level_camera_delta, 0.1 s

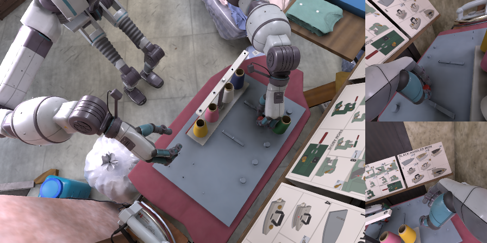R -91 714 197, 66 69 28, 40 0 -92, 39, tips 22 28 153, 34 87 154, 9 87 155. L 245 903 336, -13 99 -3, -15 1 99, 10, tips 22 -43 152, 35 -73 154, 9 -74 154. Base. Camera 1736, -7 94 34, 100 8 0

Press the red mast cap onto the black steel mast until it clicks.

R500500500500500500501t499500500i500500500m500501499 L500491500500500500490t502475490i497513495m499513494 B500500500
